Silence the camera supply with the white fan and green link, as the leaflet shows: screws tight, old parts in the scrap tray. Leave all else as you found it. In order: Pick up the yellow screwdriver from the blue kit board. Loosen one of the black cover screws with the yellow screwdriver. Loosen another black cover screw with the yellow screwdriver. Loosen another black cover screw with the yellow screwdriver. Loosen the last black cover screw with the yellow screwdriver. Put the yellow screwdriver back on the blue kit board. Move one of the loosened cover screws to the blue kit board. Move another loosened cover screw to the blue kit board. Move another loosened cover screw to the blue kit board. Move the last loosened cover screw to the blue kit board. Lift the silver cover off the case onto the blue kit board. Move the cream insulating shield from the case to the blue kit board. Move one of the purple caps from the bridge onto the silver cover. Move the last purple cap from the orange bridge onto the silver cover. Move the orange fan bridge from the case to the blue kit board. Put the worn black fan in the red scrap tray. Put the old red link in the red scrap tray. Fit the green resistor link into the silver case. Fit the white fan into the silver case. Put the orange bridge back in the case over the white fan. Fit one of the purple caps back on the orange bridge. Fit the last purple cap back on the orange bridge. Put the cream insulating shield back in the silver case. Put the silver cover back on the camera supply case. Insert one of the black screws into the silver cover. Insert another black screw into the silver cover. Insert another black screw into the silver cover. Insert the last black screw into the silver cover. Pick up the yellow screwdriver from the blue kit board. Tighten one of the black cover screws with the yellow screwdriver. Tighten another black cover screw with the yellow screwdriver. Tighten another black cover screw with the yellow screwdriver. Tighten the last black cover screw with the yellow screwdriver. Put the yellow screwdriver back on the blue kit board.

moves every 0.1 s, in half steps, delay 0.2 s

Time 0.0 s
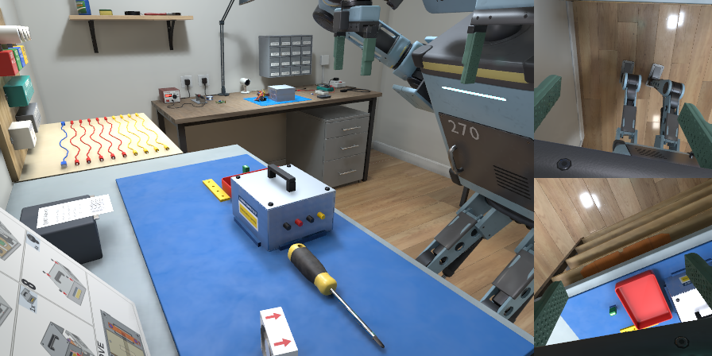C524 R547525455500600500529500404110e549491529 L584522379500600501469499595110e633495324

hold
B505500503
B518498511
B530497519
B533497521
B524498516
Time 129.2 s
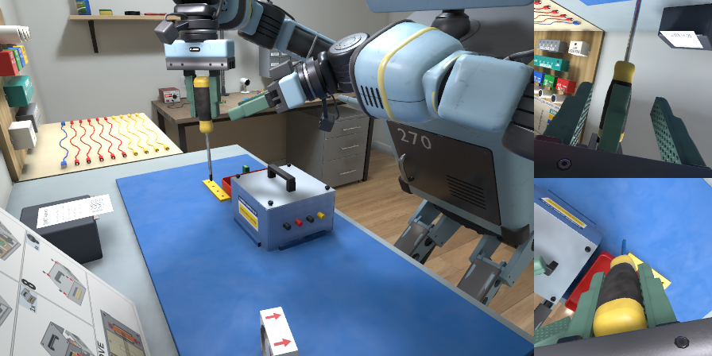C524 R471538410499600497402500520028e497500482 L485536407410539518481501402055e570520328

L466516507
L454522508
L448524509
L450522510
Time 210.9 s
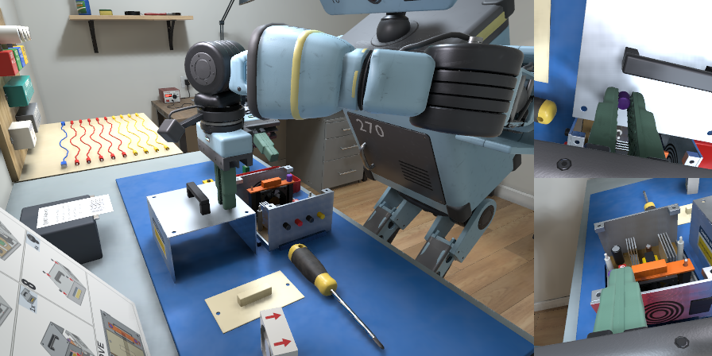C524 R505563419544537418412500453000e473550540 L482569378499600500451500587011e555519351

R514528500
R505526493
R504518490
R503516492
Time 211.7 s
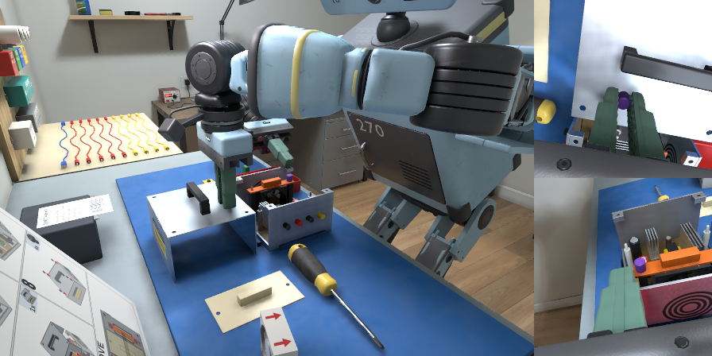C524 R511567421544536418412499453000e473550542 L482569378499600500451500587011e555519351

L500504498500500500500
hold
L500500498
L498488498
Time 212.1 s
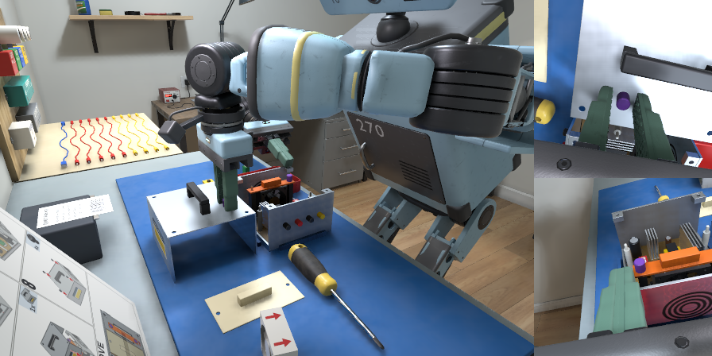C524 R511567421544536418412499453000e473551542 L482569379499600500451500587021e555519351

L500474500
L512458512
L525448531
L545460556
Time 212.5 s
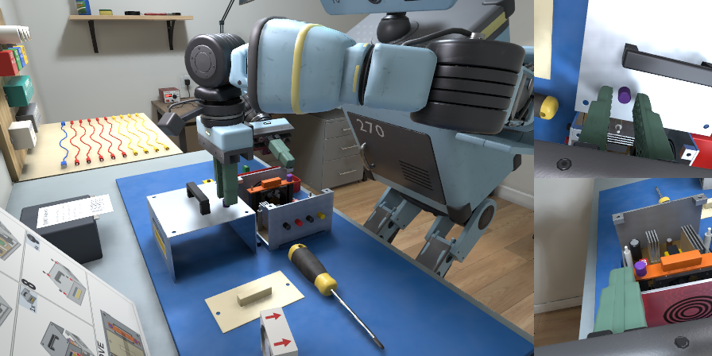C524 R511567420544535418412499452000e473551541 L483566379499600500451499587021e555518351

L562482577e517474493
L572498587e513482494
L572508589e507492497
L567514582e502494500
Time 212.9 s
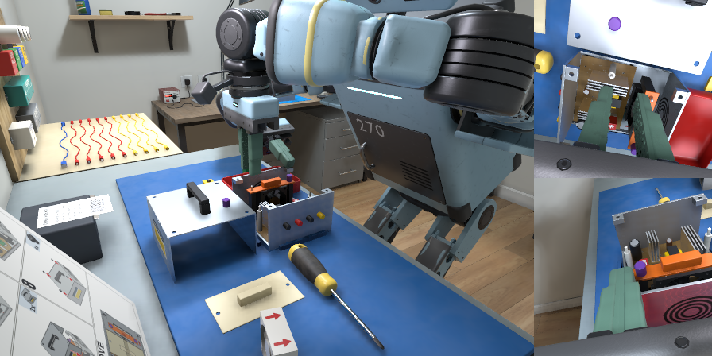C524 R511567420544535417412499452000e473551541 L494558393499600500451500587021e558512350

L557516570
L540512551
L523508530
L510504514
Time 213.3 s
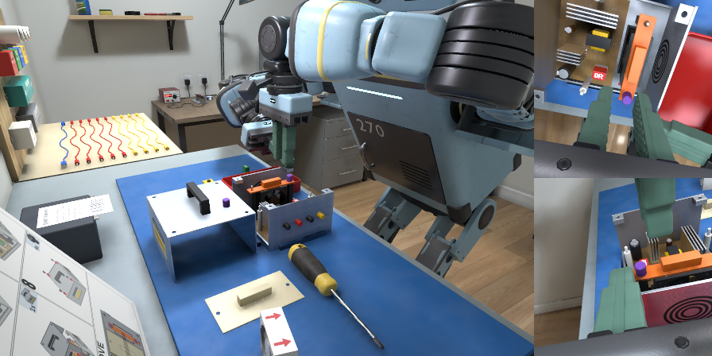C524 R511567420544535417412499453000e473551541 L508561409499600500451500587021e558510350

hold
hold
hold
hold
L500512500
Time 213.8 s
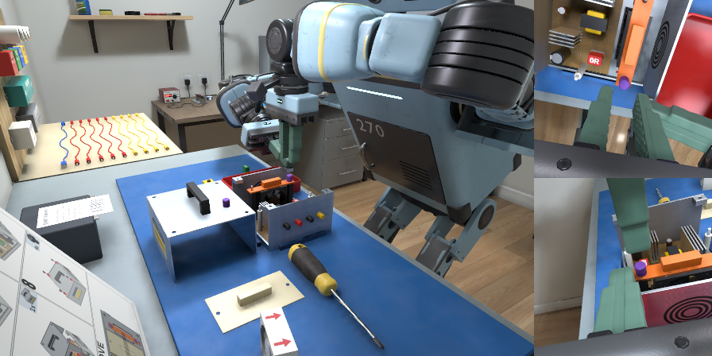C524 R511567420544535417412499453000e473551541 L510562412499600500451499587021e558510351

L500524502
L498538502
L498546502
L500540502
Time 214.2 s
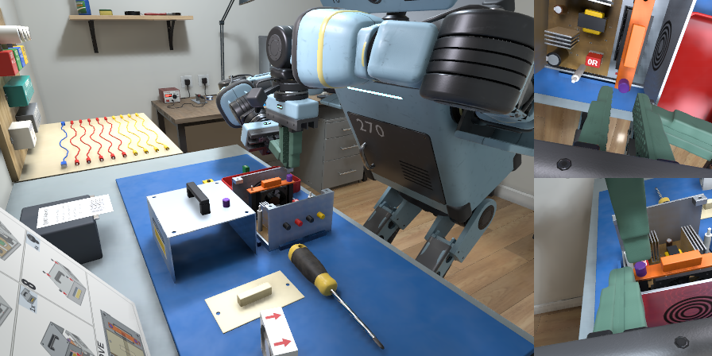C524 R511567420544535417412499453000e473551541 L510565413500600501451499587021e557512351

L500528500
L500514500
hold
L498508502500500500480
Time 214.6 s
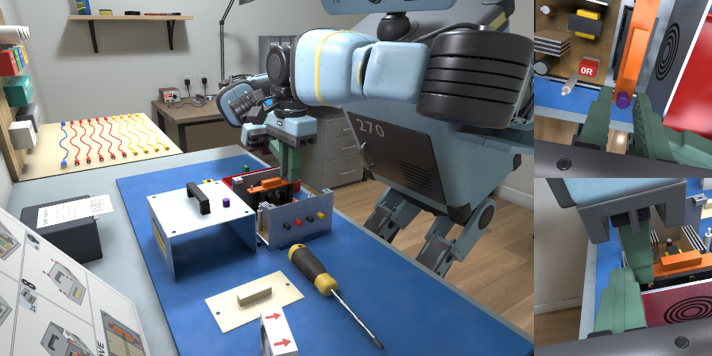C524 R511567420544535417412499453000e473551541 L510572413499600500451499587020e556516350

L498508500
hold
hold
hold
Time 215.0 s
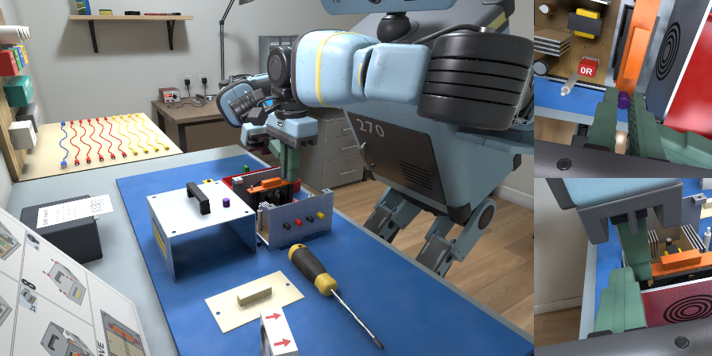C524 R511567420544535417412499453000e473551541 L510573413499600501451499587011e556516350

hold
L498500500
L498496500
L498490500
L498484500
L498480500e501484504
L498476500e504480503
hold
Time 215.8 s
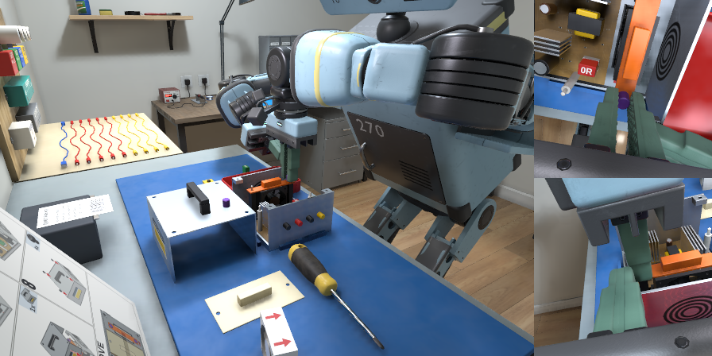C524 R511567420544535417412499452000e473551541 L510572413500600501451499587011e556516350

hold
hold
hold
L500488498
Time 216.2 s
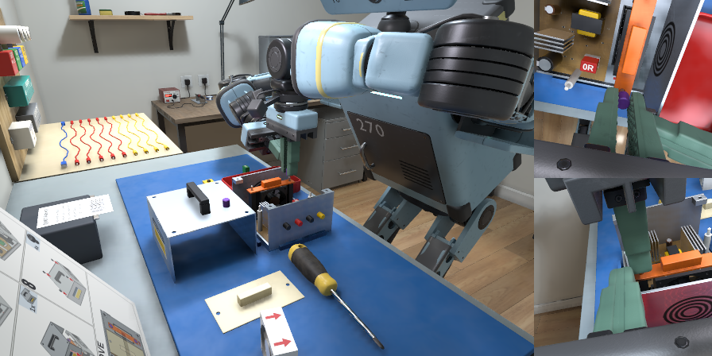C524 R511567420544535417412499453000e473551541 L510569413499600501451499587011e557514350

L496472497
L482456489
L465446478
L440450461
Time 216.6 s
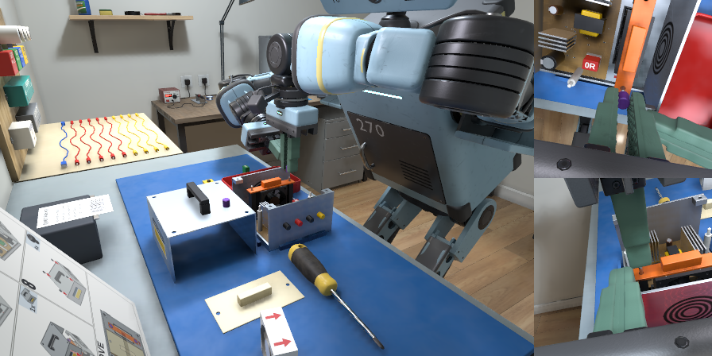C524 R511567420544535417412499453000e473551541 L510566413499600501451499587011e557512350

L418466448
L403484439e475498526
L401500437
L408520442
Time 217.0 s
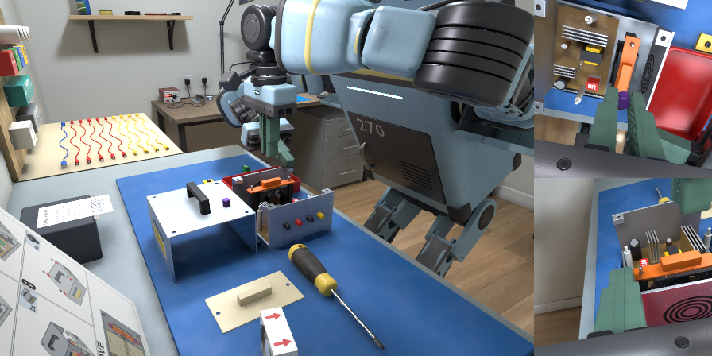C524 R511567420544535417412499453000e473551541 L498556405500600501451499587011e555510353

L423540451
L450552469
L478558486
L494546497
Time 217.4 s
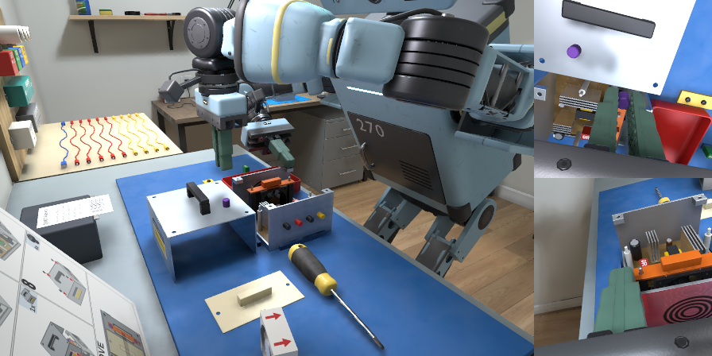C524 R511567420544535417412499453000e473551541 L478559392500600501451499587011e548514360

L498530500
L498516500
hold
hold
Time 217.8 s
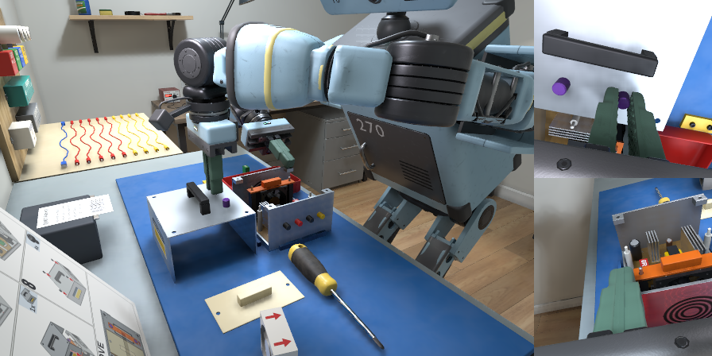C524 R511567420544535417412499452000e473551541 L476568391499600500451499587011e547518360

L500508500500500498510
hold
hold
hold
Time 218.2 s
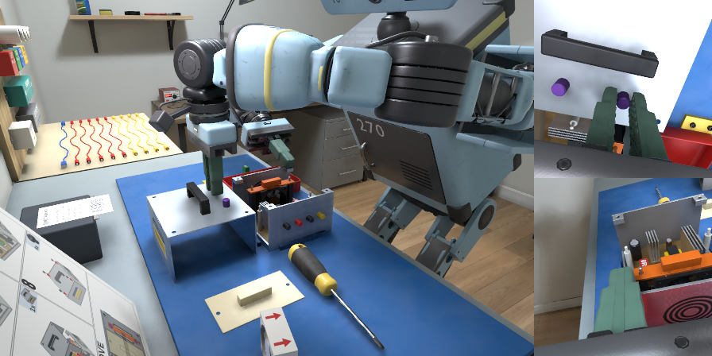C524 R511567420544535417412499453000e473551541 L476569391500600501451499587020e547519360

L498494500
L498484500
L502468502500500502503
L509450506
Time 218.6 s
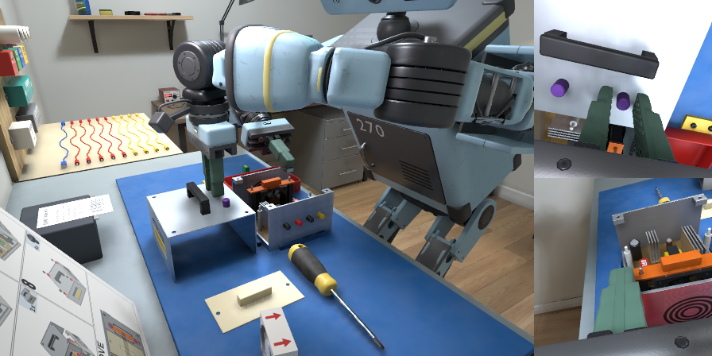C524 R511567420544535417412499453000e473551541 L476568391500600501451499587021e547519360

L530448517
L555466534
L578488546e532482469
L588504555500500498500e534484469
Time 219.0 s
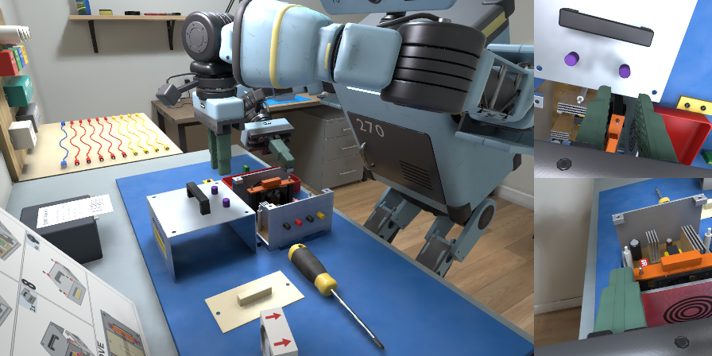C524 R511567420544535417412499453000e473551541 L480559394499600500451499587024e549514359

L584516553
L573520547
L555518536
L534514524
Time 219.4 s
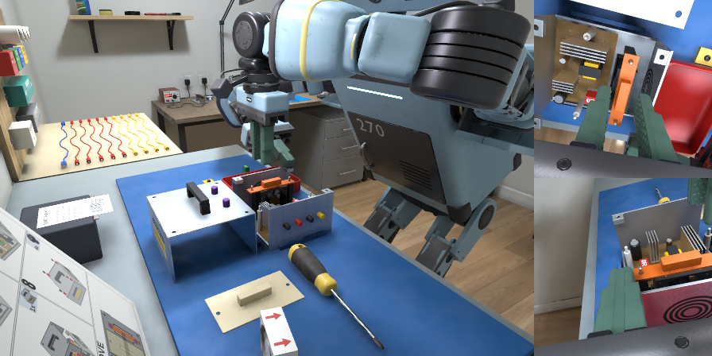C524 R511567420544535417412499453000e473551541 L499560405499600500451500587024e555511353

L518508511
L506504503
L500502500
hold
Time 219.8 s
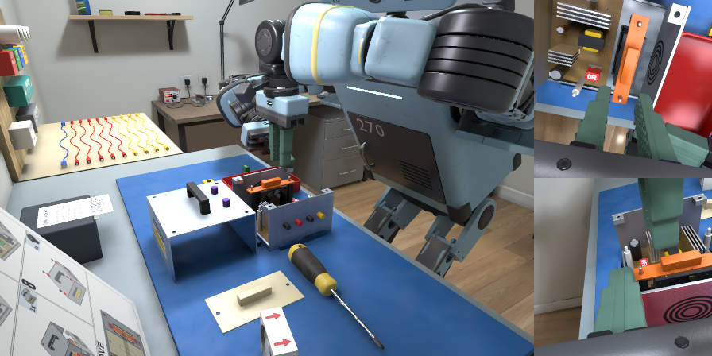C524 R511567420544535417412499453000e473551541 L506562410499600500451499587024e557512351

hold
hold
hold
L498500502
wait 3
L491510494
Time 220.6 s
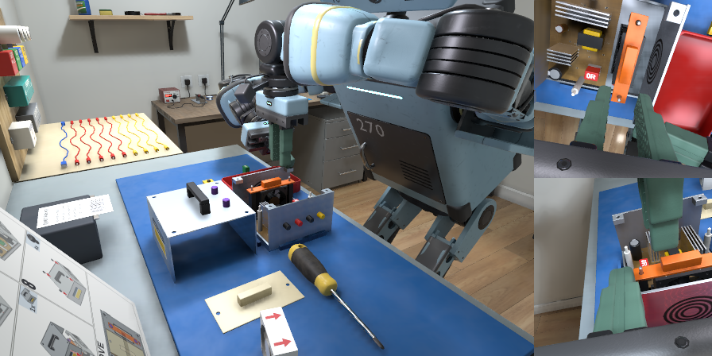C524 R511567420544535417412499453000e473551541 L505562410500600501451499587024e556512351

L483520491
L479536490
L479546490
L485542493e496514499
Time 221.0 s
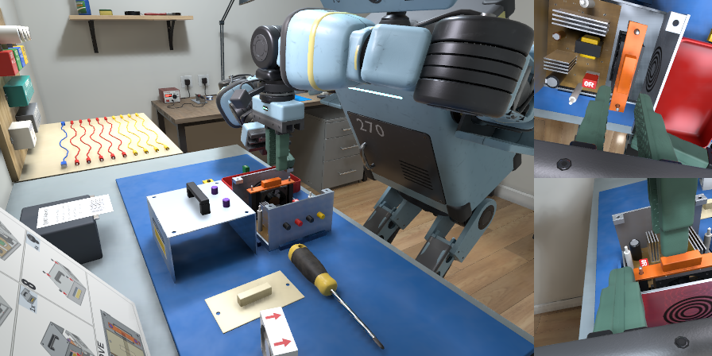C524 R511567420544535417412499453000e473551541 L503565409500600500451499587024e556513351

L494532497
L498516500
hold
hold
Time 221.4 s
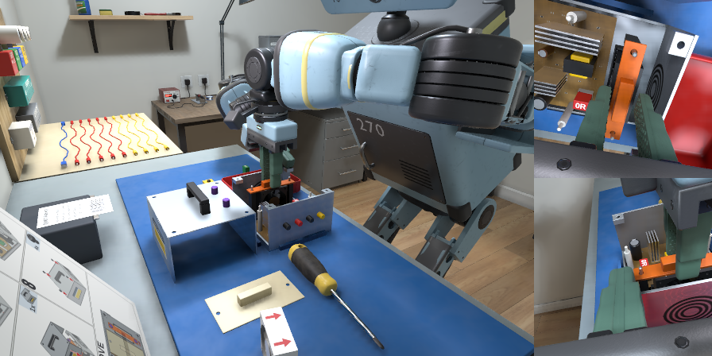C524 R511567420544535417412499453000e473551541 L501573408500600500451500587024e555517352

L500500498500500500476
hold
L498500500
L498500500
hold
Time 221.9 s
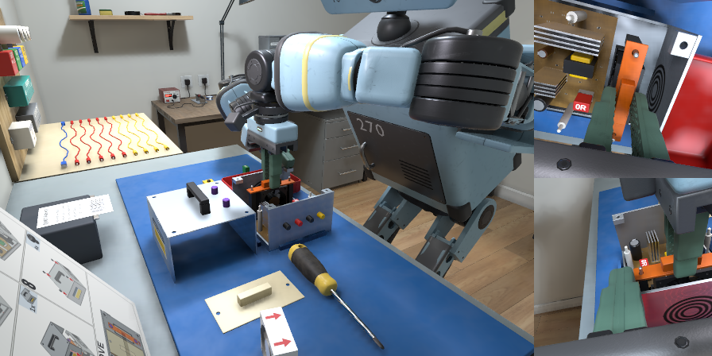C524 R511567420544535417412499453000e473551541 L501573408500600500451500587011e555517351

hold
L500494500
L500486500
L498482500
L498484498
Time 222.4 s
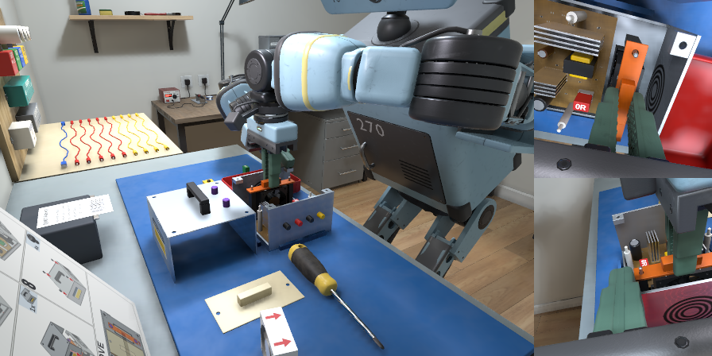C524 R511567420544535417412499453000e473551541 L501573408500600500451499587011e555517352

hold
hold
hold
L498490500
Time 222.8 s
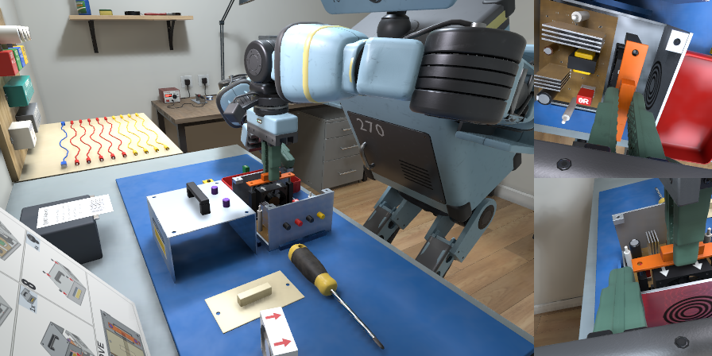C524 R511567420544535417412499453000e473551541 L501570408499600500451500587011e555515352

L500476498
L508456491
L515446480
L533460459
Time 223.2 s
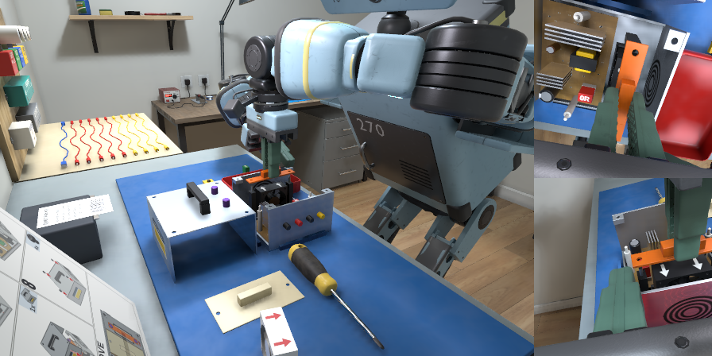C524 R511567420544535417412499452000e473551541 L501567407499600500451499587011e555514352

L551484438
L564508424e574508444
L566526420e585516441
L566538422e586528446
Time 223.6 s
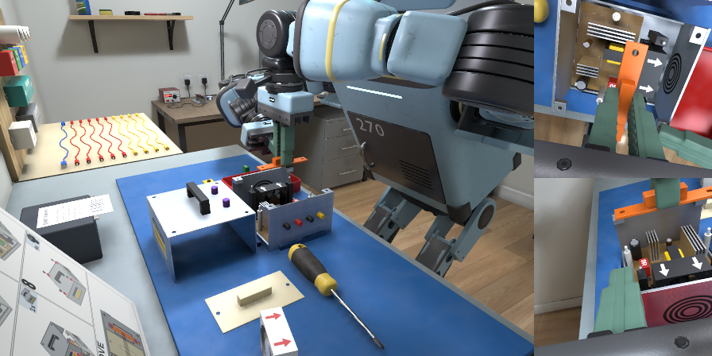C524 R511567420544535417412499453000e473551541 L508559399499600500451499587011e564511345

L564546424e587534452
L561556427e584538461
L554564434e580536469
L546568445
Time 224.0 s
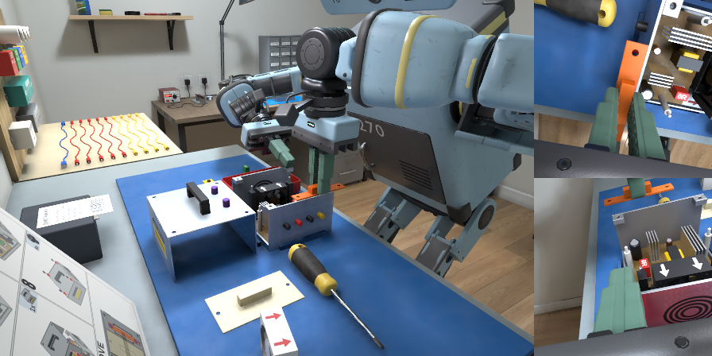C524 R511567420544535417412499453000e473551541 L523566381499600501451499587011e583517333

L533568459
L518562475
L508550489
L503536496
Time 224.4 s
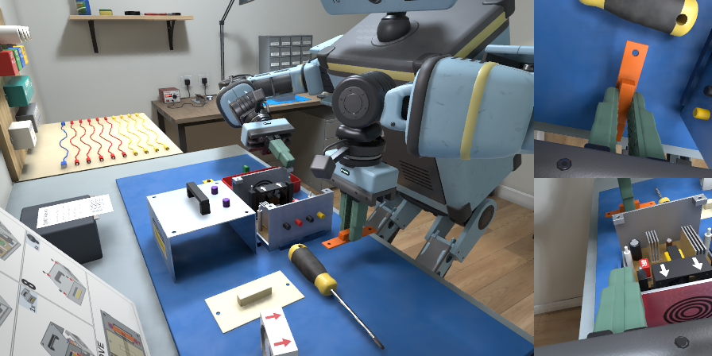C524 R511567420544535417412499453000e473551541 L532579370499600500451499587011e599525327

L500526498
L498512500
L498506500
hold
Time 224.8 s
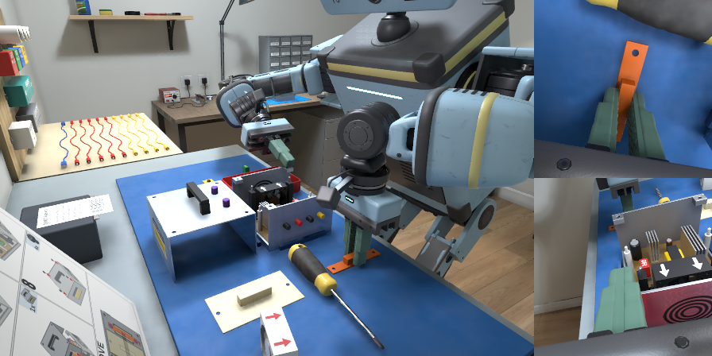C524 R511567420544535417412499453000e473551541 L535589367500600500451500587011e600529327

hold
L498506500500500500513
hold
hold
hold
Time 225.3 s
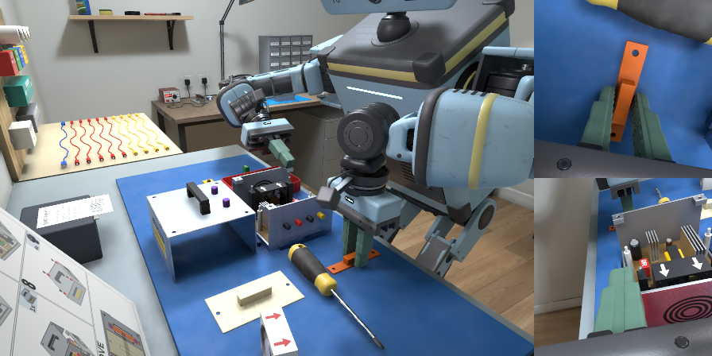C524 R511567420544535417412499453000e473551541 L535590367500600500451500587023e600529327

L498494500
L498482500
L498464502500500500512
L495442505
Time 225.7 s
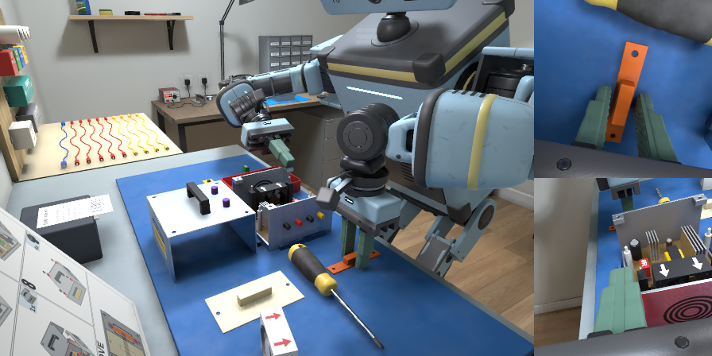C524 R511567420544535417412499453000e473551541 L534589367500600500451500587024e600529327

Re498498498 L487430516e483464507
L477430531e466458510
L465434549
L452440567
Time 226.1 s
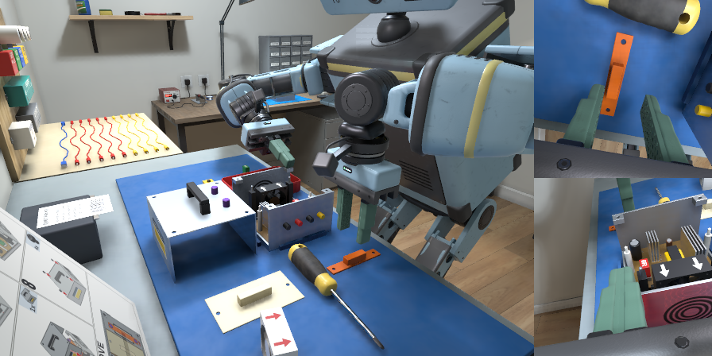C524 R511567420544535417412499453000e473551541 L533576370499600500451500587036e599524327

L444448578
L439458585e407462547
L439470587e408466555
L436484589e411476560
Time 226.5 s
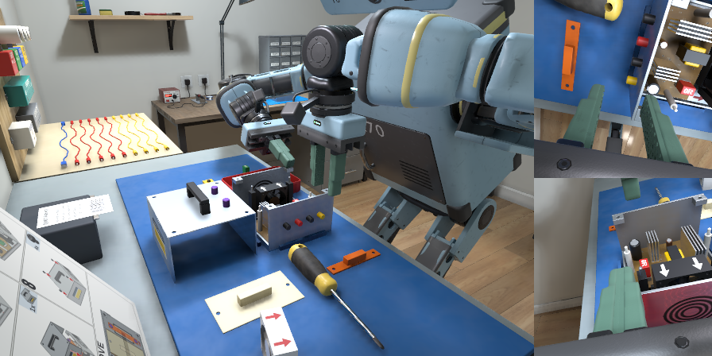C524 R511567420544535417412499453000e473550541 L522563386500600500451500587036e582516333

L439502583
L450520571
L465530549
L482530523
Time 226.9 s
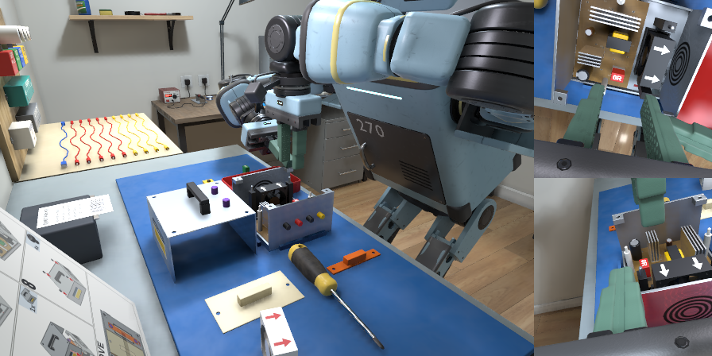C524 R511567420544535417412499453000e473551541 L509561405500600500451500587036e563511346

L493522507
hold
hold
hold
